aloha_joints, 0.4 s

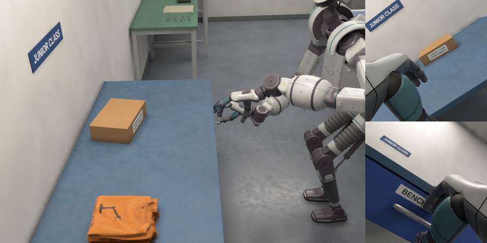R joints 37 23 -47 100 -89 -49 106, 710 -41 705, 91 1 -42, 42 0 91, 56, tips 21 17 153, 30 94 155, 6 93 154. L joints 73 85 -52 129 34 -45 61, 671 380 940, 34 -2 -94, -94 7 -34, 90, tips 21 -2 154, 30 -113 155, 5 -113 155. Torso joints 394. Base. Camera 835 2038 1892, 4 -86 -51, -100 -2 -4
[1.267, 1.486, -0.914, 2.246, 0.589, -0.790, 1.059, 0.76, 0.021, -0.002, 0.154, 0.030, -0.113, 0.155, 0.005, -0.113, 0.155, 0.640, 0.410, -0.826, 1.746, -1.553, -0.855, 1.843, 0.47, 0.021, 0.017, 0.153, 0.030, 0.094, 0.155, 0.006, 0.093, 0.154, 0.394, 0.000, 0.000, 0.000]

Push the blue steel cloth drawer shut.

[1.268, 1.486, -0.913, 2.246, 0.589, -0.791, 1.059, 0.76, 0.021, -0.003, 0.154, 0.030, -0.113, 0.155, 0.005, -0.114, 0.155, 0.611, 0.429, -0.838, 1.791, -1.552, -0.877, 1.826, 0.75, 0.021, -0.001, 0.153, 0.030, 0.112, 0.154, 0.006, 0.111, 0.155, 0.394, 0.000, 0.000, 0.000]
